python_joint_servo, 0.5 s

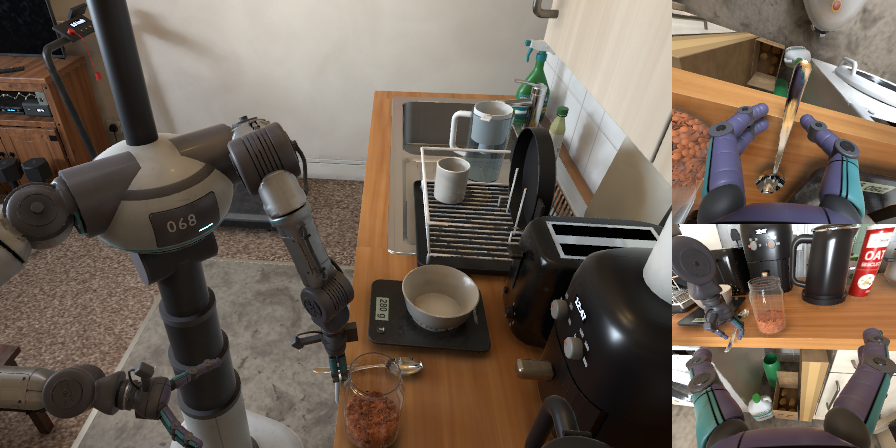R joints 43 67 113 122 17 2 -43, 359 -101 132, 61 77 -18, 79 -62 1, 83, tips 0 -64 87, 8 63 88, -8 63 88. L joints 120 -24 -5 97 28 -22 -41, 350 124 12, 6 9 -99, -84 55 0, 26, tips 0 19 96, 8 -18 97, -8 -18 97. Torso joints 422. Camera 761 -213 698, -63 51 -59, 63 78 0
right.servo_j([0.751, 1.166, 1.969, 2.131, 0.303, 0.041, -0.757])
right.gripper.move(0.083)
right.move_thumb(0.000, -0.064, 0.087)
right.move_index(0.008, 0.063, 0.088)
right.move_middle(-0.008, 0.063, 0.088)
left.servo_j([2.097, -0.412, -0.086, 1.699, 0.491, -0.384, -0.713])
left.gripper.move(0.026)
left.move_thumb(0.000, 0.019, 0.096)
left.move_index(0.008, -0.018, 0.097)
left.move_middle(-0.008, -0.018, 0.097)
torso.move(0.422)

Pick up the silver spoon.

right.servo_j([0.745, 1.164, 1.972, 2.129, 0.301, 0.040, -0.758])
right.move_thumb(0.000, -0.063, 0.087)
left.servo_j([2.216, -0.322, 0.038, 1.857, 0.403, -0.226, -0.682])
left.move_thumb(0.000, 0.020, 0.096)
torso.move(0.424)
